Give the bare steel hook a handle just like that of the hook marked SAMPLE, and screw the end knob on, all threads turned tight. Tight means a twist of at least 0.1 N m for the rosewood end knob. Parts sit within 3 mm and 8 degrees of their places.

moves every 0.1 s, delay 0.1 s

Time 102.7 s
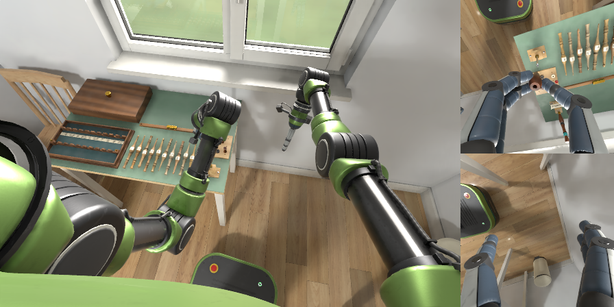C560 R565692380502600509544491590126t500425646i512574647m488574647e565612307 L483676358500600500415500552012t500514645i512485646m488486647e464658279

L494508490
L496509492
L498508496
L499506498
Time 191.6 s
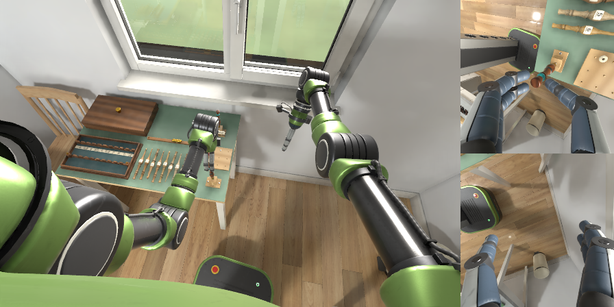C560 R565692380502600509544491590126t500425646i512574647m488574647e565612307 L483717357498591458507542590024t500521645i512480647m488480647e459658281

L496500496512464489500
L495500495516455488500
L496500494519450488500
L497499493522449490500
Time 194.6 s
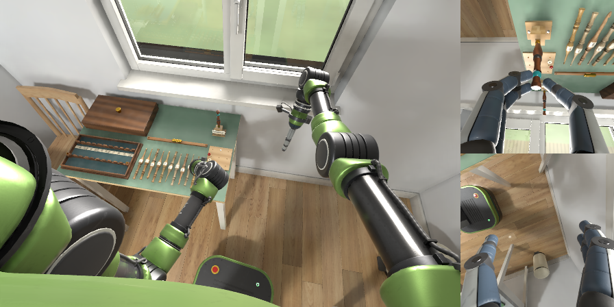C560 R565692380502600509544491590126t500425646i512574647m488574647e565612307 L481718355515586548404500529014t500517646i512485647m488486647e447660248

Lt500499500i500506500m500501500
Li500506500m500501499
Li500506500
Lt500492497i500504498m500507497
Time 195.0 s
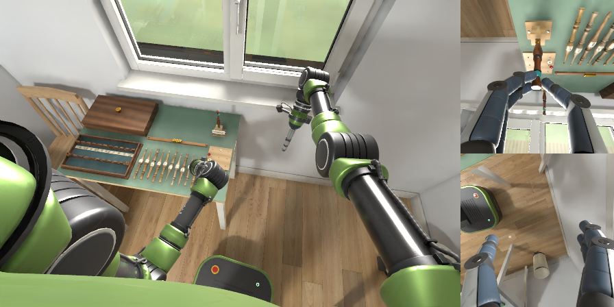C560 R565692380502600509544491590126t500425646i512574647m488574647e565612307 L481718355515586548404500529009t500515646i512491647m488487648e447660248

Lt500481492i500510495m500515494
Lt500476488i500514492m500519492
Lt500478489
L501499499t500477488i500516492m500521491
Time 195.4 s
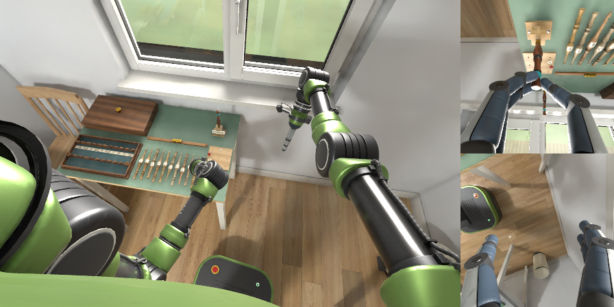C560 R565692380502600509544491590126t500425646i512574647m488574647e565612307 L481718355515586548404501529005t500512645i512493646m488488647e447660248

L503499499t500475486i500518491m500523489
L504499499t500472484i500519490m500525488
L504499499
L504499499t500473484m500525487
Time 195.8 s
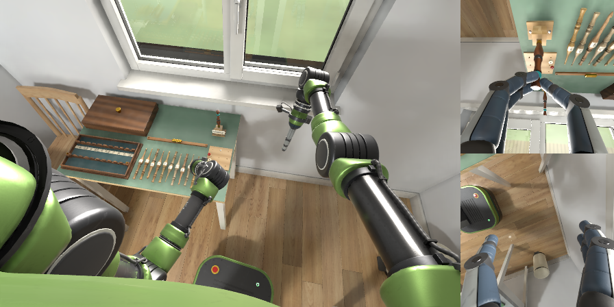C560 R565692380502600509544491590126t500425646i512574647m488574647e565612307 L482718355515586548404501529003t500512645i512494646m488488647e447660249

L504499499500501501500
L503499499500507501500
L501499498500515501500
L500499498501521500500
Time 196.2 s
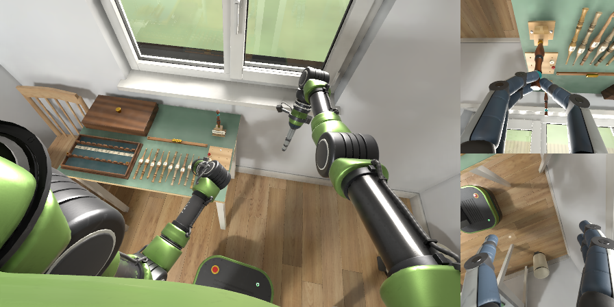C560 R565692380502600509544491590126t500425646i512574647m488574647e565612307 L483718355516587547405501530003t500511645i512494645m488488647e448660249

L499499498501524500500
L499499499501525500500
L499499499501525500500
L500499499501525500500i500515492m500526487
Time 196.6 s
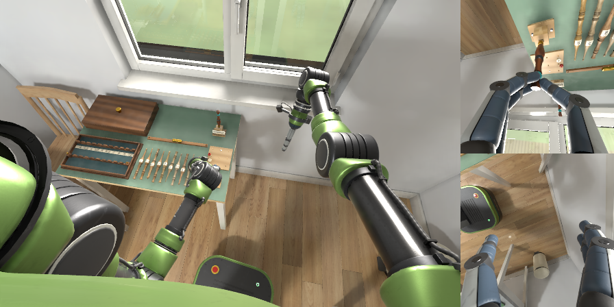C560 R565692380502600509544491590126t500425646i512574647m488574647e565612307 L483718355527587542415501552002t500511645i512496644m488488647e447660244

L500499499501525500500
L500499499501525500500
L499499499502525500500
L500498499502525500500i500512494m500527486
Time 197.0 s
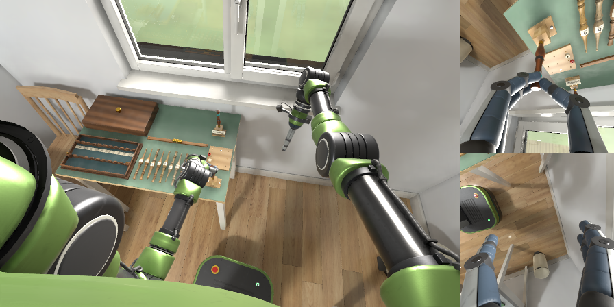C560 R565692380502600509544491590126t500425646i512574647m488574647e565612307 L483718355538587533432502573001t500511645i512498644m488488647e448659241

L500498499502525500500
L500498500501525500500
L499498500501525500500
L499498500501525500500
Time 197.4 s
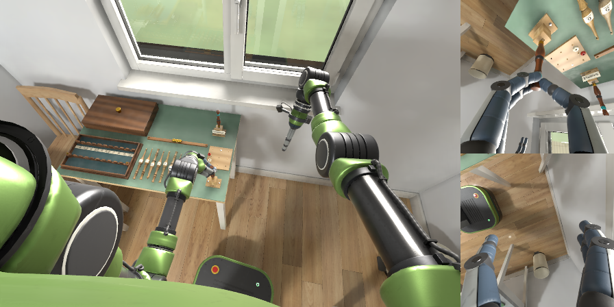C560 R565692380502600509544491590126t500425646i512574647m488574647e565612307 L482718355545587522455501589001t500511644i512497644m488488647e451659242

L499498500502523500500
L500498499502517500500
L500498497501510500500t500476486i500509495m500528485
hold
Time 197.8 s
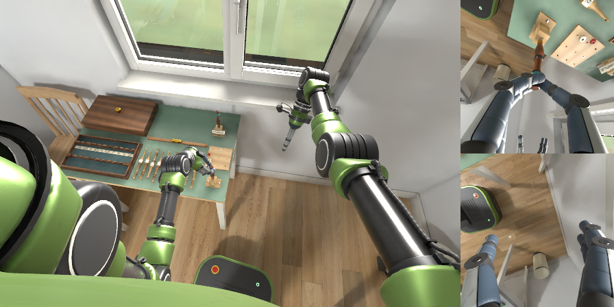C560 R565692380502600509544491590126t500425646i512574647m488574647e565612307 L482718355549586511478500598000t500510644i512504641m488487648e452660245

hold
L499499496
hold
hold
L499498498t500487494i500504498m500515494
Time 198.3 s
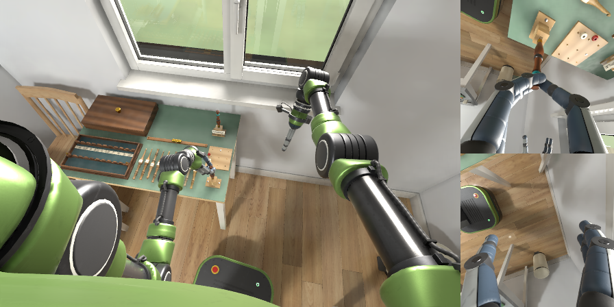C560 R565692380502600509544491590126t500425646i512574647m488574647e565612306 L482718355550586509482500598000t500510644i512504641m488488648e452660246

L499498499t500501500i500501500m500501500
L498498500t500502500i500498500m500499500
L499499499500499500500t500503500i500496500m500498499
L499500499500492500500t500503499i500495500m500497499
L500500498500484500500t500507500i500483503m500493499
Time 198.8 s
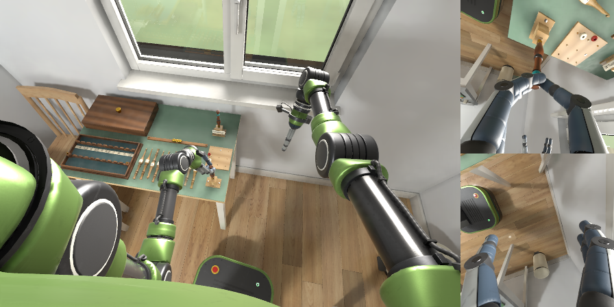C560 R565692380502600509544491590126t500425646i512574647m488574647e565612307 L482718356550586509482500598001t500513644i512504641m488485648e453660247

L501500496500473500500t500506501i500477505m500493499
L501499495500465500500t500505501i500481505m500496499
L502499495500459500500
L502498496500455500500m500501500
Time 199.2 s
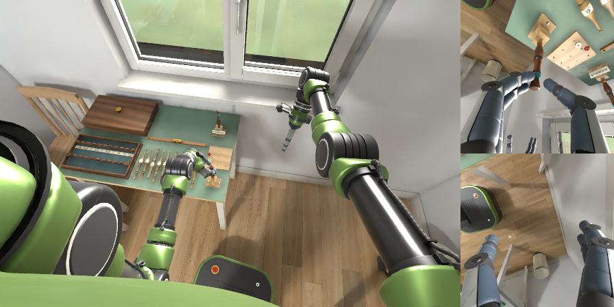C560 R565692380502600509544491590126t500425646i512574647m488574647e565612307 L482718355546587520458501591021t500519645i512484645m488479647e451660243

L502499497500453501500
L501498499501452501500
L501497500502457501500t500501501
L501497499502464501500
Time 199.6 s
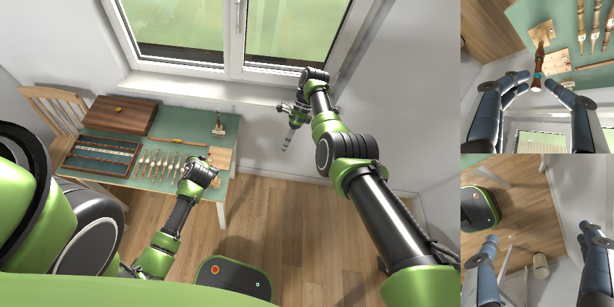C560 R565692380502600509544491590126t500425646i512574647m488574647e565612308 L482718355533587537424502564023t500520645i512481646m488479647e447659243

L501498499501476500500
L501498499500487500500
hold
L500499499
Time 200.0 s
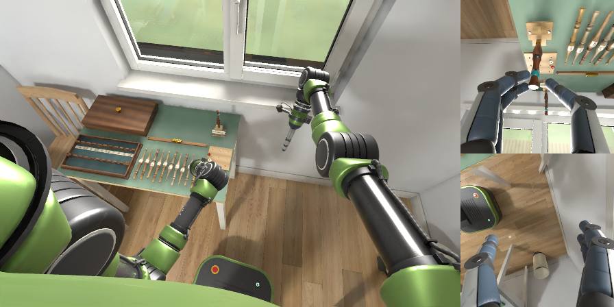C560 R565692380502600509544491590126t500425646i512574647m488574647e565612307 L482718355516586548405500531024t500521646i512480646m488480647e447660248

hold
L500500499500500500500
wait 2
L501499498
L502499498t500495500i500503501m500504500
Lt500494500i500504501m500505500
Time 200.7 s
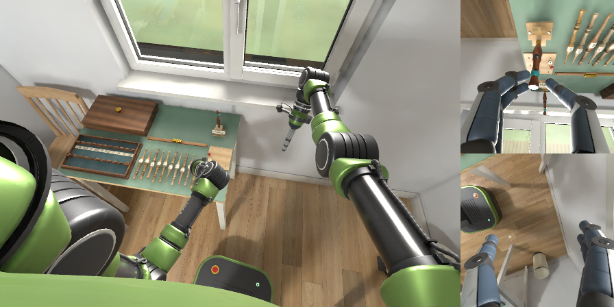C560 R565692380502600509544491590126t500425646i512574647m488574647e565612307 L482718355515587548404500529024t500521646i512480646m488480647e447660248

Lt500494500i500504500m500505500
Lt500494500i500506500m500505500
Lt500494500i500506500m500505500
Lt500494500m500505500
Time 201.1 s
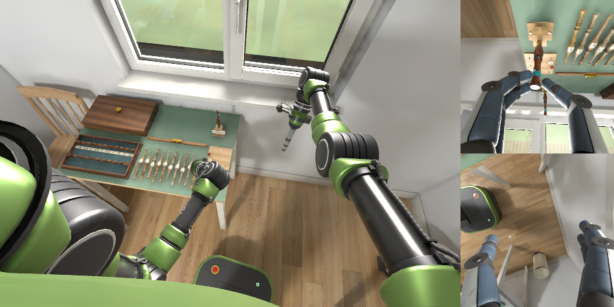C560 R565692380502600509544491590126t500425646i512574647m488574647e565612307 L482718355515587548404500529013t500515646i512485647m488485647e447660248

Lt500499500i500506500m500501500
Lt500500499i500503499
Lt500487494i500509496m500510496
Lt500477488i500515493m500518492
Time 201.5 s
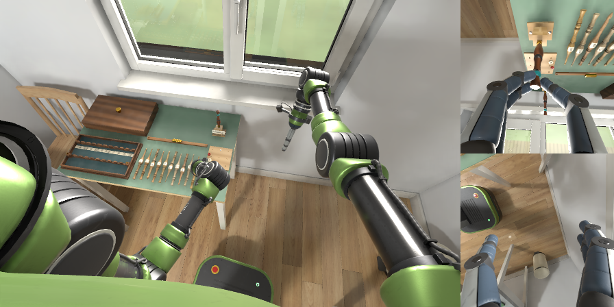C560 R565692380502600509544491590126t500425646i512574647m488574647e565612307 L482717355515587548404500529009t500513647i512489647m488486648e447660248

Lt500477488m500518492
L501499499t500479489m500519491
L501499500t500478488i500515493m500521490
L502499500t500475486i500517492m500523489
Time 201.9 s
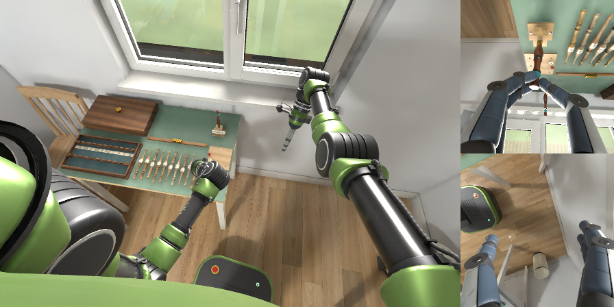C560 R565692380502600509544491590126t500425646i512574647m488574647e565612307 L482718355515587548404501529004t500510645i512492646m488487647e447660248

L503499500t500473484i500519491m500525488
L503499500
L504499501500501500500
L503499500501508500500i500518491
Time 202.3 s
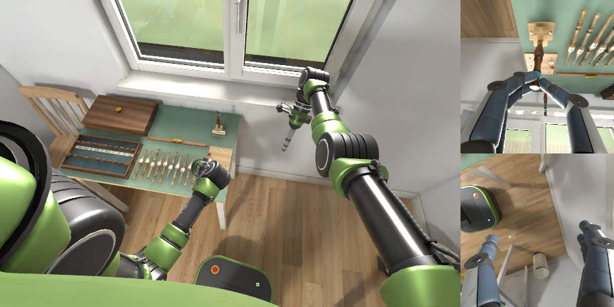C560 R565692380502600509544491590126t500425646i512574647m488574647e565612307 L483718355515587548404501529003t500510645i512492646m488487647e448660249

L502499500501516500500
L501499499501523501500
L500499499501526501500
L500499499501526501500
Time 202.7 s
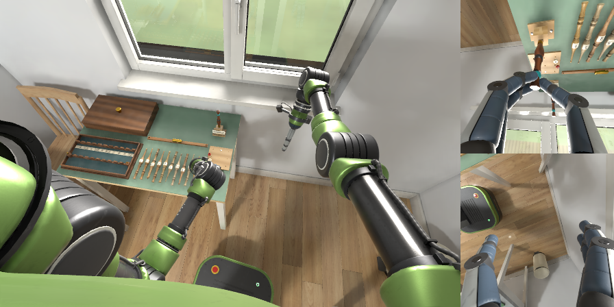C560 R565692380502600509544491590126t500425646i512574647m488574647e565612307 L483718355523587544410501544003t500510645i512492645m488488647e447660247

L500499499501526500500
L500499499501526500500
L500499499501527500500
L499499499502527500500
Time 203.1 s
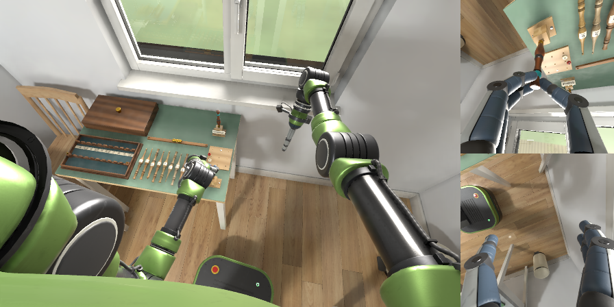C560 R565692380502600509544491590126t500425646i512574647m488574647e565612307 L483718355535587535427502568003t500510645i512492645m488489646e447659242

L499499499502526500500
L498499498502526500500m500521489
L498499498502525501500
L498498498502518501500
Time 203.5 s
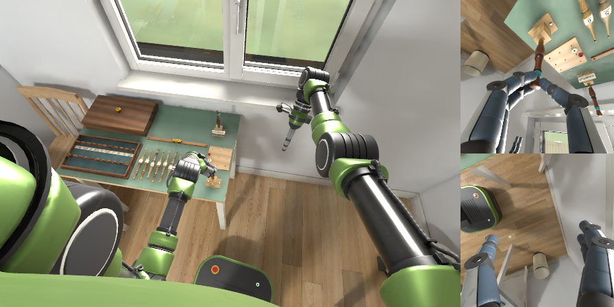C560 R565692380502600509544491590126t500425646i512574647m488574647e565612307 L483718355544586524449502586003t500510645i512491646m488490646e449659241

hold
L499498497501504500500
hold
hold
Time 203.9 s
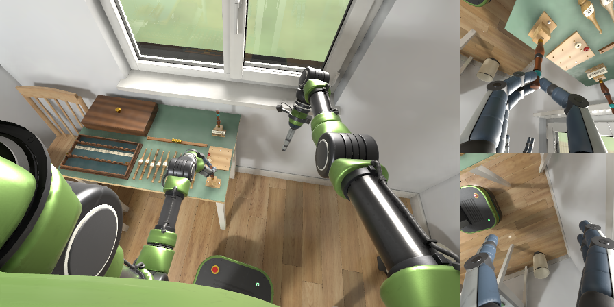C560 R565692380502600509544491590126t500425646i512574647m488574647e565612307 L482718355546586520460501591003t500510645i512491646m488490646e451660242

hold
L499498498t500485493i500510496m500511495
L498498500t500501500i500501500m500501500
Lt500502500i500499500m500499500
Lt500503500i500497500m500498500
Lt500502500i500496500m500496500
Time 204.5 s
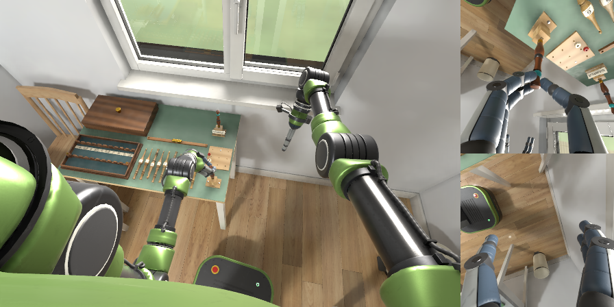C560 R565692380502600509544491590126t500425646i512574647m488574647e565612307 L482718355546586520460501592005t500512645i512491646m488489647e451660243

Lt500507499i500491500m500492499
Lt500508500i500490501m500492499
Lt500506500i500494501m500495500
L500500499m500498500
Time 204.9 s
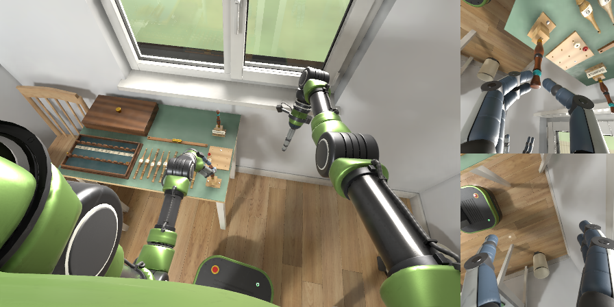C560 R565692380502600509544491590126t500425646i512574647m488574647e565612307 L482718356546586520460500592019t500519645i512483646m488482646e451660243

hold
L500500498500496500500
L500499498500488500500
L501500496500478500500
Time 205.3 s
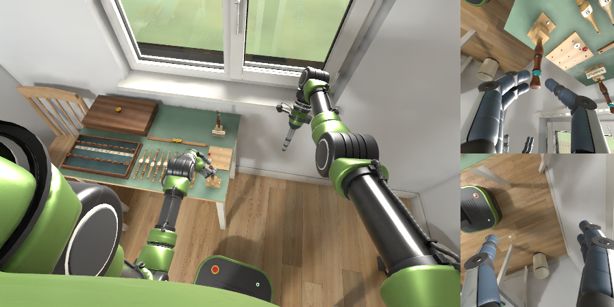C560 R565692380502600509544491590126t500425646i512574647m488574647e565612307 L482718356546586521458500591024t500521645i512480647m488480647e451660243

L502500496499468500500
L502500495499460500500
L502498497500454501500
L502497498501453501500
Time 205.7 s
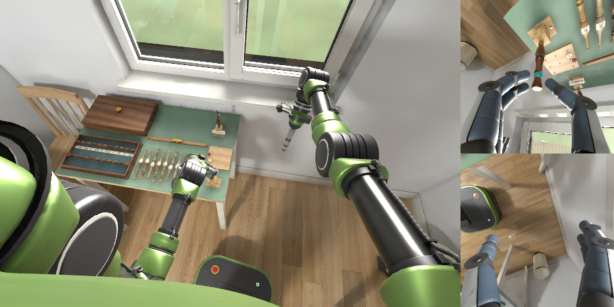C560 R565692380502600509544491590126t500425646i512574647m488574647e565612307 L482718355536587534429502571024t500521645i512480647m488480647e448659241

L502497499502458501500
L501498499501468500500
L501498499501481500500
L500499499500491500500
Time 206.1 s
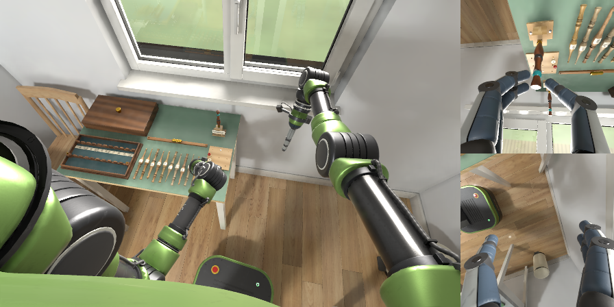C560 R565692380502600509544491590126t500425646i512574647m488574647e565612307 L482718355517586547406501533024t500521645i512480647m488480647e447660247

hold
hold
hold
hold
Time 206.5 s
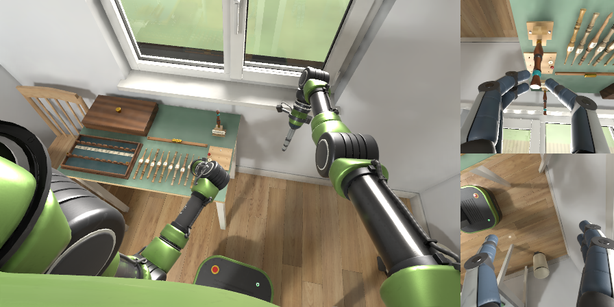C560 R565692380502600509544491590126t500425646i512574647m488574647e565612307 L482717355515586548404500529024t500521645i512480647m488480647e447660248

L500500499
L499500499t500496500i500505500m500504500
Lt500495500m500505500
Lt500495500i500506500m500505500
Lt500495500i500506500m500505500
Lt500495500i500506500m500505500
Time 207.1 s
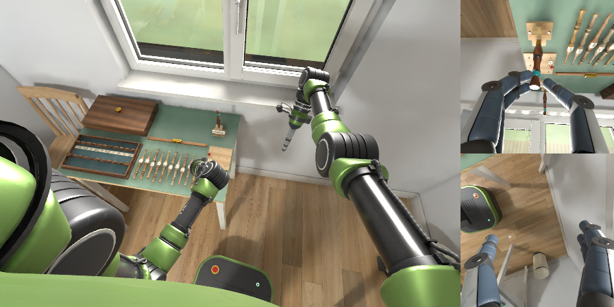C560 R565692380502600509544491590126t500425646i512574647m488574647e565612307 L482718355515586548404501529016t500517645i512485647m488484647e447660248

Lt500495500i500506500m500505500
Lt500497500i500506500m500505500
Lt500495498i500504498m500504498
Lt500484492i500512494m500512494
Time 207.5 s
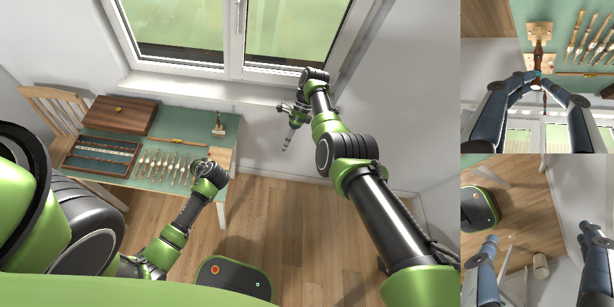C560 R565692380502600509544491590126t500425646i512574647m488574647e565612307 L482718355515586548404501529008t500514646i512490647m488487647e447660248

Lt500474485i500519490m500519490
Lt500473483i500521488m500521489
L501498499t500473484m500521490
L502498499i500522489
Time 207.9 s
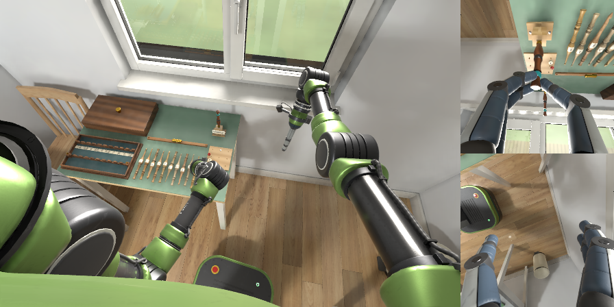C560 R565692380502600509544491590126t500425646i512574647m488574647e565612307 L482718355515587548404501529004t500511645i512491646m488489646e447660248

L503498499t500474485
L504498499i500521490
L504498500
L503498500501501501500
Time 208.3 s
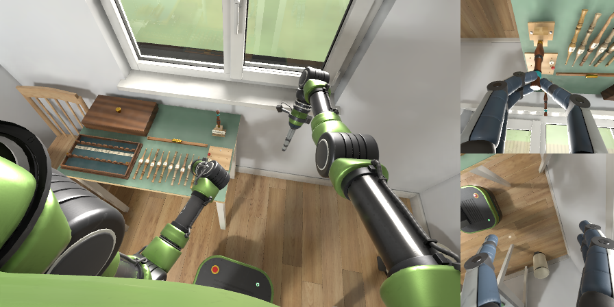C560 R565692380502600509544491590126t500425646i512574647m488574647e565612307 L483718355516587547404501529004t500511644i512492645m488489646e448660249

L502498500501507501500
L501498499501514501500
L500498499501520500500
L499499498501523500500
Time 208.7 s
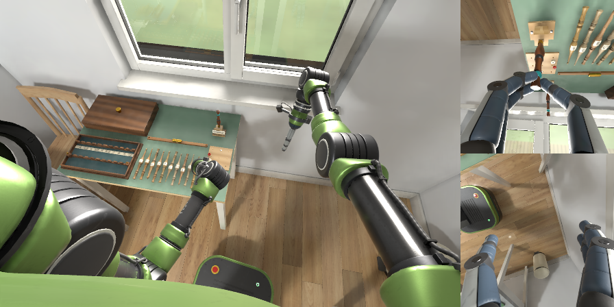C560 R565692380502600509544491590126t500425646i512574647m488574647e565612307 L484718355518587546406501535003t500511644i512492645m488490646e448660248

L499499498501524500500
L499499498501524501500
L499498499501524501500
L499499499501524501500
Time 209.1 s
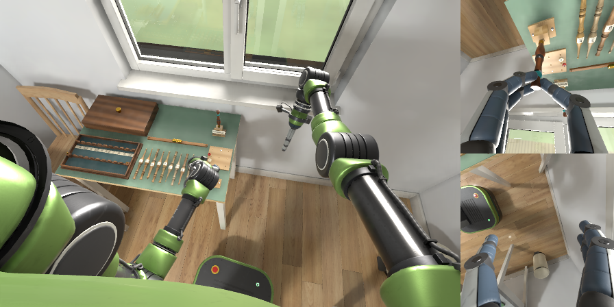C560 R565692380502600509544491590126t500425646i512574647m488574647e565612307 L483718355530587540418502557003t500511644i512492645m488490646e447659243

L499499499501524500500
L499498498501522500500
L499498498502516500500
L499498498
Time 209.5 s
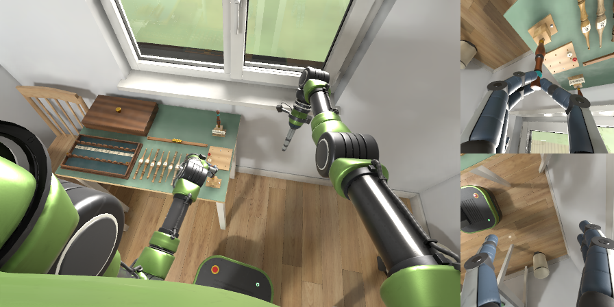C560 R565692380502600509544491590126t500425646i512574647m488574647e565612307 L483718355539587531436502577003t500511644i512491646m488490646e448659241

hold
L500498497501502501500
L500498497
hold
